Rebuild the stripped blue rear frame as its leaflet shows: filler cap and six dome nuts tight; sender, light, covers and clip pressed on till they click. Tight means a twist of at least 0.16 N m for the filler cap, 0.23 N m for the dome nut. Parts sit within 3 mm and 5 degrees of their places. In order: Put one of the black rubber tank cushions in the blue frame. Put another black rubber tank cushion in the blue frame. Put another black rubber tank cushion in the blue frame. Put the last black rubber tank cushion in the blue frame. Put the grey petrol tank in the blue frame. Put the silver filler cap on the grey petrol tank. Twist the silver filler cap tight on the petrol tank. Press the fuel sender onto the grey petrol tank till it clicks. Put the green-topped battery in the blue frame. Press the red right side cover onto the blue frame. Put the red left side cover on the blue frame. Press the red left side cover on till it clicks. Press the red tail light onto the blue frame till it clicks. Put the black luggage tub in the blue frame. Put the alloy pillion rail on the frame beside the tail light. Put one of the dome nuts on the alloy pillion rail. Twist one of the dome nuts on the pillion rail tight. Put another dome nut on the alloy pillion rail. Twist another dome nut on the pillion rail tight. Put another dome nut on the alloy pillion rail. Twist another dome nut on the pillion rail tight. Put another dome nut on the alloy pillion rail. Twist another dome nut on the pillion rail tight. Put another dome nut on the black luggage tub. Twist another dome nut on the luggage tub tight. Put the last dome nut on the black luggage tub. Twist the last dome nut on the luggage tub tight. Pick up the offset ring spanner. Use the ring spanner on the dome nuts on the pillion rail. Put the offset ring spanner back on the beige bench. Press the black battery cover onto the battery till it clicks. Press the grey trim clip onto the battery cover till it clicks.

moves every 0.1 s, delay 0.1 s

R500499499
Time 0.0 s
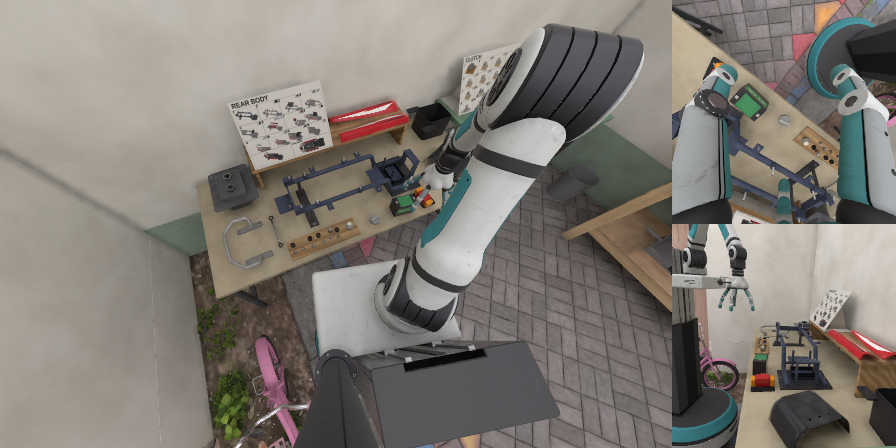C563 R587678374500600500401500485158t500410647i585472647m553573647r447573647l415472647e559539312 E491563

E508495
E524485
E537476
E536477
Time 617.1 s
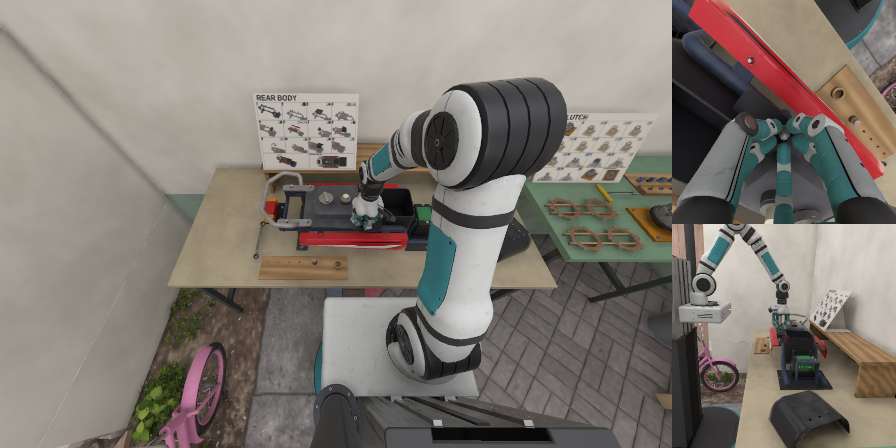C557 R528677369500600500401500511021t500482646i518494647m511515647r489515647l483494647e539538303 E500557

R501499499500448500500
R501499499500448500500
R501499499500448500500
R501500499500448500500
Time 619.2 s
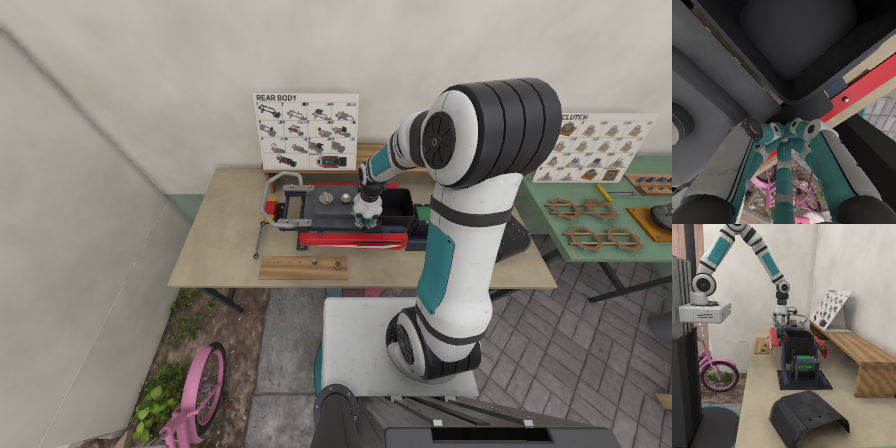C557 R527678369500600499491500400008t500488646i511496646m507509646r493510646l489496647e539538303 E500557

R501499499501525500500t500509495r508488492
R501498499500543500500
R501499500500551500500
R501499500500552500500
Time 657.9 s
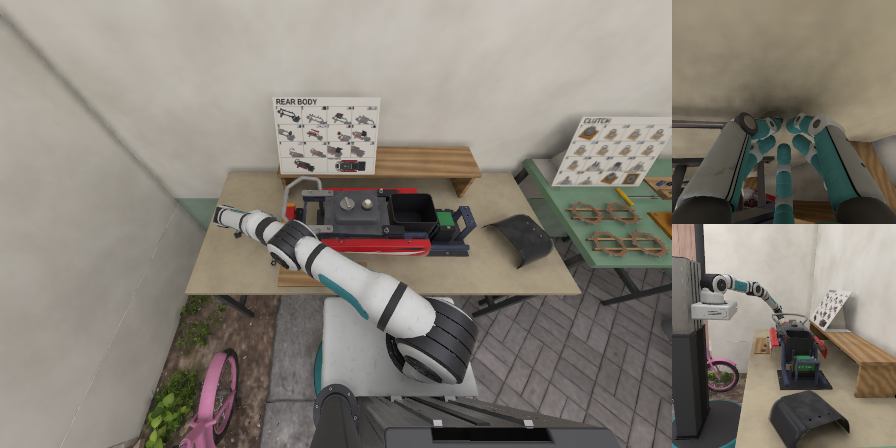C557 R426719393540583539530448580024t500479648i518494647m511515646r489515647l482494646e475622315 E500557

R501479499t500501499
R502485499t500504498
Rt500504498
Rt500503499
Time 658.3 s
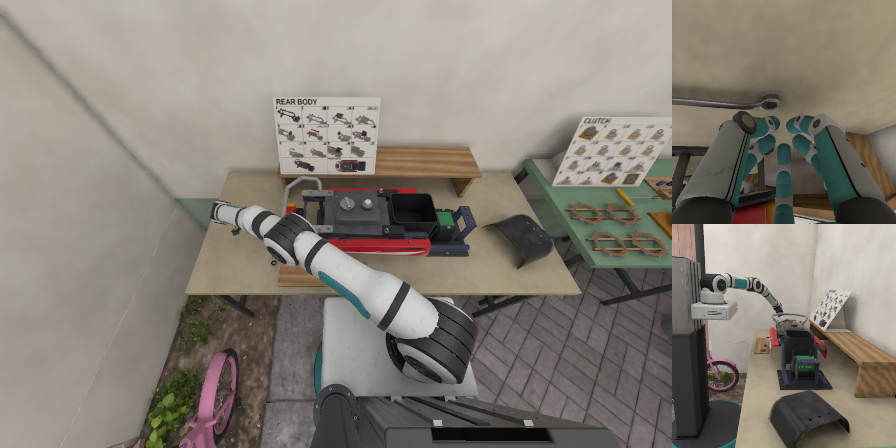C557 R426713393540583539530448580023t500479647i518494647m511515646r489515647l482494646e475615315 E500557

hold
R501498498500500502500
R501492494496503508500
R501487490491506513500
R501486488489507516500
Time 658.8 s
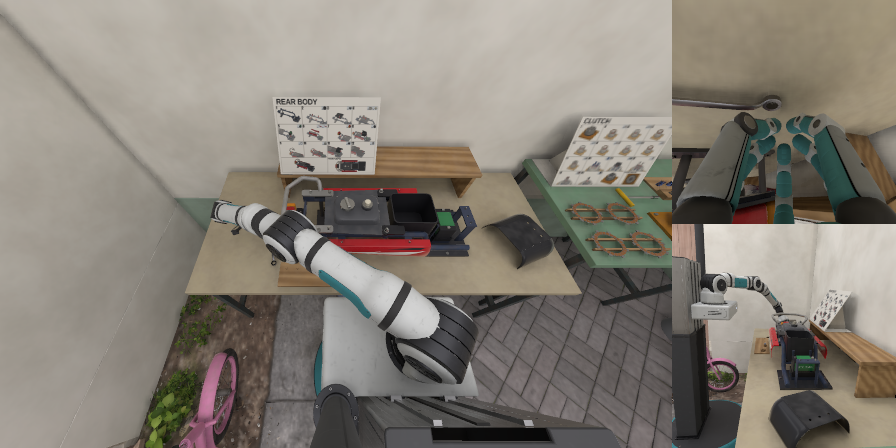C557 R426712392537585536534451580022t500481647i518494647m511515646r489515647l482494646e476610315 E500557

R501490488489507516500
R501493492493504510500
R501497497497502504500
hold
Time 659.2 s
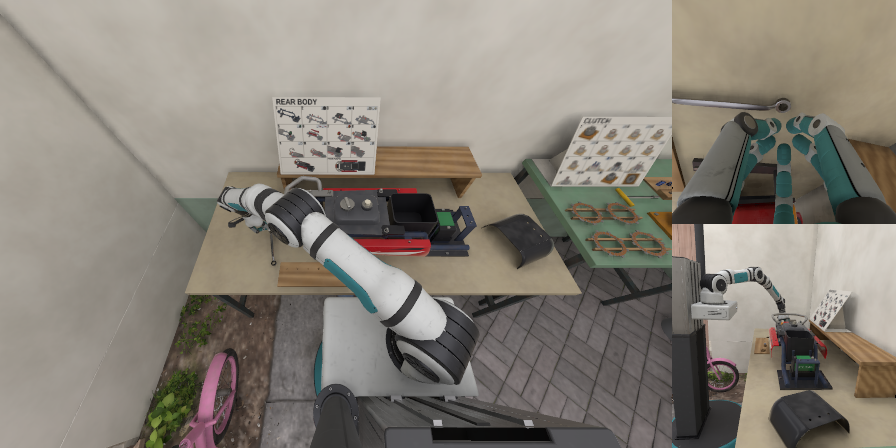C557 R425709387521595522549470582022t500481647i518494647m511515646r489515647l482494646e480597318 E500557

hold
R501498499 B501500500
B507499500
B516497500
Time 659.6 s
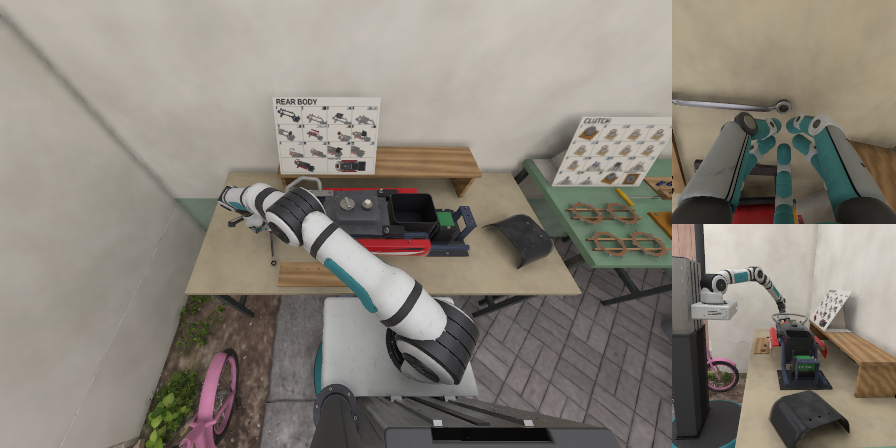C557 R425709387521596521550471582022t500481647i518494647m511515646r489515647l482494646e480597318 E500557

B522496500
B520497500
hold
hold
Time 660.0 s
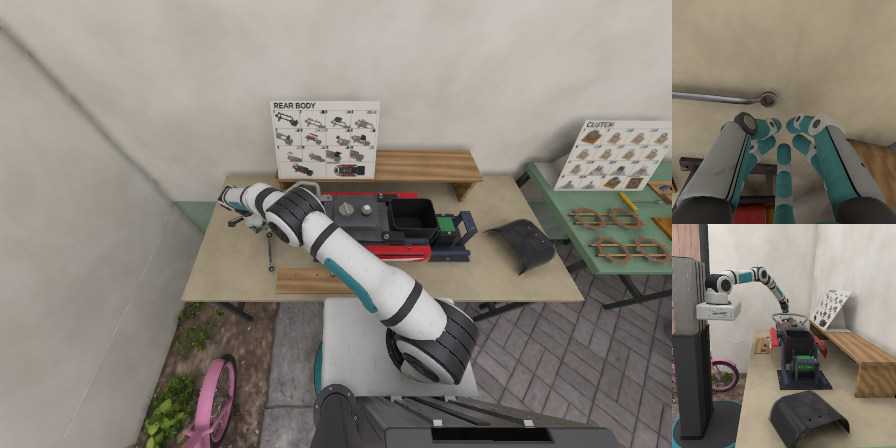C558 R425709387521596520550472582022t500481647i518494647m511515646r489515647l482494646e480597317 E500557

hold
hold
hold
hold
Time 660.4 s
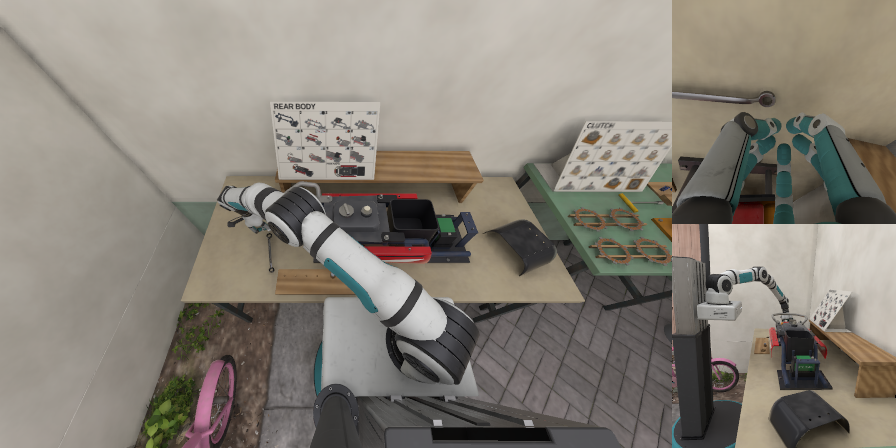C557 R425708387521596521549471582022t500481647i518494647m511515646r489515647l482494646e480596318 E500557

hold
hold
R501486498499501502500
R501472497498501503500
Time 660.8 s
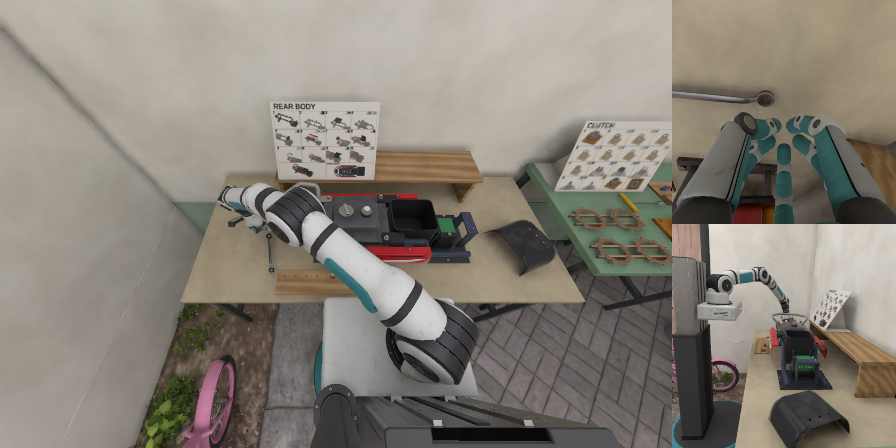C557 R425709387521596521550471582022t500481647i518494647m511515646r489515647l482494646e480597318 E500557

R501458496497502504500
R501452494496503505500
R501447494495503506500
R501446494495503506500
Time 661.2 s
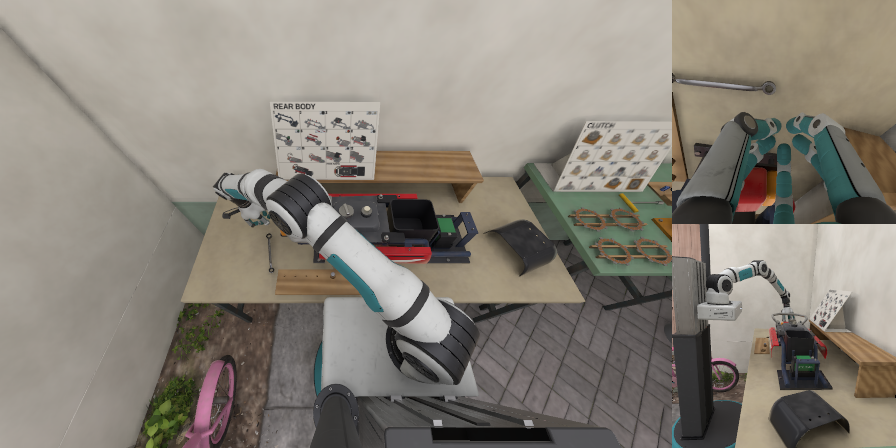C557 R425694386516597516553478582022t500481647i518494647m511515646r489515647l482494646e484584317 E500557

R501447495495502505500
R501450495495502505500
R501457496495502504500
R501466496496502503500
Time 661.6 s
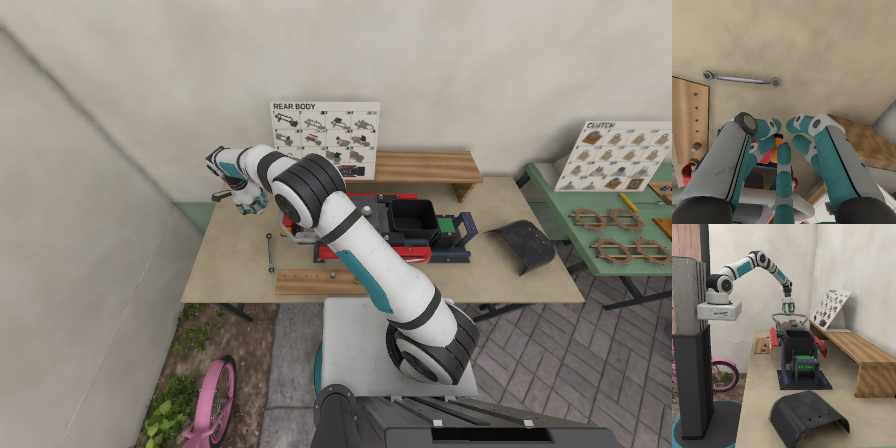C557 R425672384508599509558488581022t500481647i518494647m511515646r489515647l482494646e490571314 E500557

R501481497
hold
hold
hold
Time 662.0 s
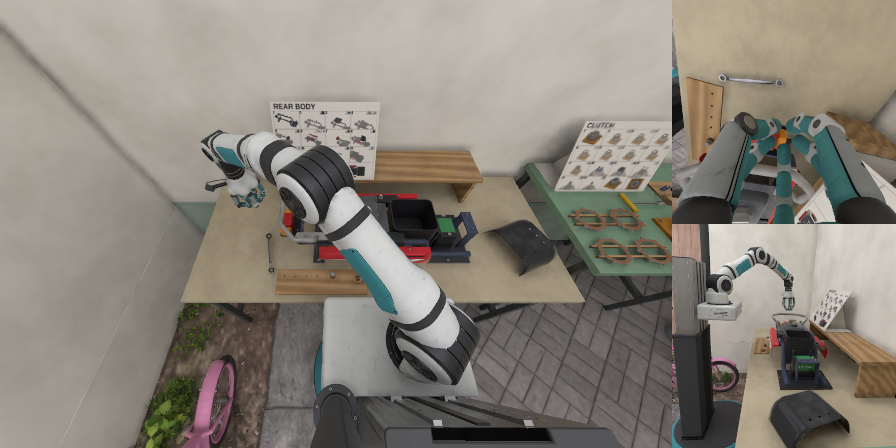C557 R424663383505600506559492580022t500481647i518494647m511515646r489515647l482494646e493567313 E500557

Ri501500500l499500501
Rt500490504i513496505m506508504r494508504l486496505
Rt500467507i542487507m519527507r480527507l454485506
Rt500446504i573476495m530541505r470541505l433478498
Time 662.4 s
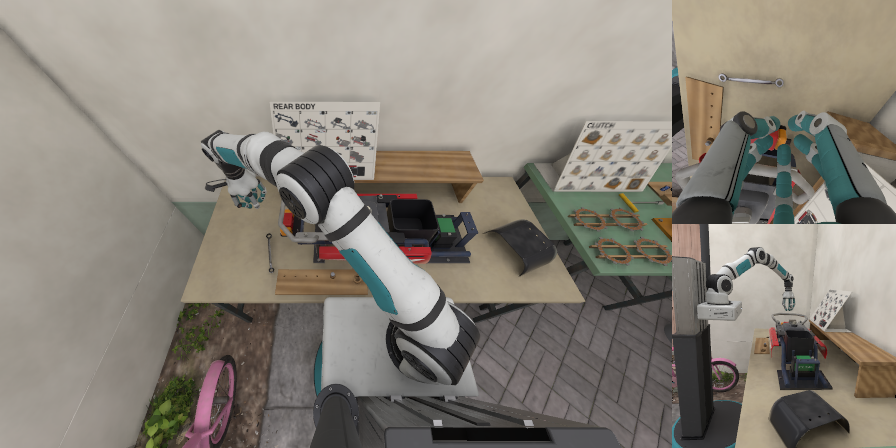C557 R424663383505600506559492580034t500475649i525492650m514520649r486520649l474491650e493567313 E500557

Rt500447497i572477484m532544498r468544498l426476481
Rt500461493i549484481m525534493r476534493l451484480
Rt500480494i523492486r486519493l475492485
Rt500492497i511496492l488496491
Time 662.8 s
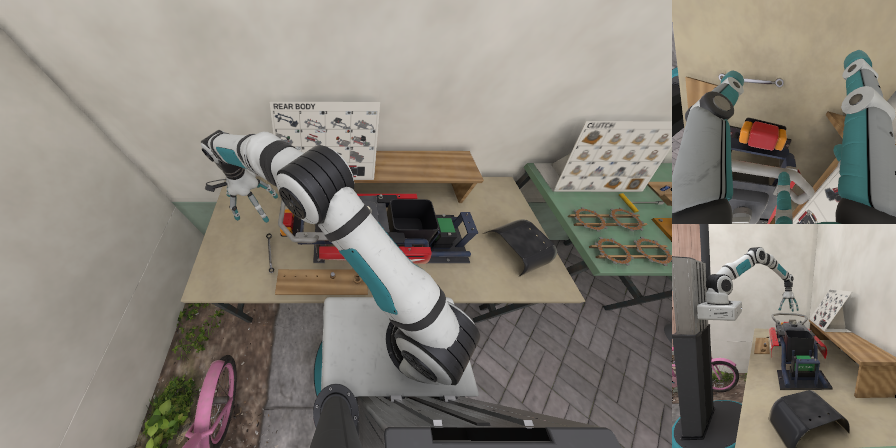C557 R424663383505600506559492580153t500414648i602467638m549567649r451568649l397466638e493567313 E500557

Ri509497492l492498493
Rt500499498m501502498r499502498
Rt500509503m496494502r504494502
Rt500511504l497499497
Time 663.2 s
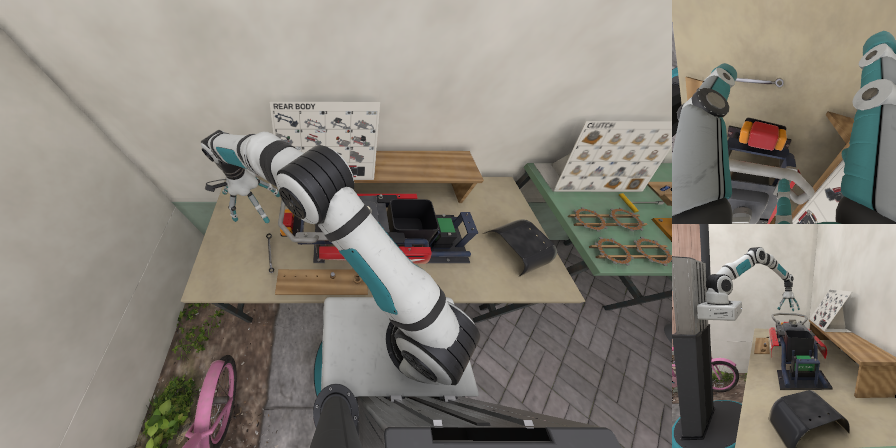C557 R424663383505600506559492580158t500410646i611464630m553572646r448572646l391465632e493567313 E500557

Rt500511503m496494502r504494502
Rt500511503m496494502r504494502
Rt500511503m496494502r504494502
Rt500511503m496494502r504494502
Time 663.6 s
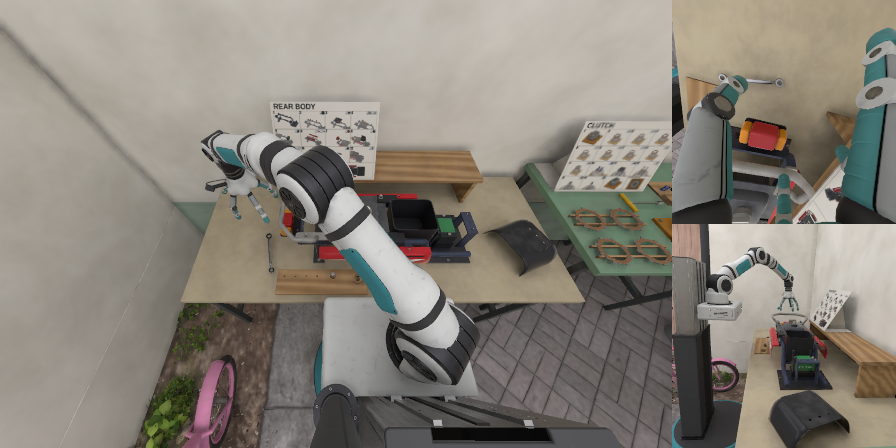C557 R424663383505600506559492580141t500425651i612463629m547565649r453565649l390465632e493567313 E500557

Rt500511502m495494502r505494502
Rt500511501m495494501r505494501
Rt500511501m495494501r505494501
Rt500509500m496494501r504494501
